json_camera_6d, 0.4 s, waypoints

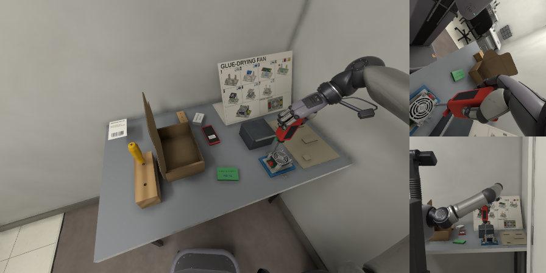R 276 -34 497, -4 50 87, -97 19 -16, 36, tips 15 14 105, 18 63 106, 3 62 105, -10 61 101. Base. Head 2 50. Camera 587, 0 -65 -76
{"arm": {"position": [0.276, -0.034, 0.497], "rotation": [0.246, 0.845, -0.474, -0.968, 0.193, -0.157], "gripper": 0.036, "thumb": [0.015, 0.014, 0.105], "index": [0.018, 0.063, 0.106], "middle": [0.003, 0.062, 0.105], "ring": [-0.010, 0.061, 0.101]}, "base": [0.000, 0.000, 0.000], "head": [0.041, 0.865]}

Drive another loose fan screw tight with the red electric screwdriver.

{"arm": {"position": [0.276, -0.039, 0.492], "rotation": [0.254, 0.843, -0.474, -0.966, 0.199, -0.164], "gripper": 0.021, "thumb": [0.009, 0.042, 0.096], "index": [0.017, 0.046, 0.101], "middle": [0.003, 0.054, 0.103], "ring": [-0.010, 0.057, 0.100]}, "base": [0.000, 0.000, -0.001], "head": [0.040, 0.865]}
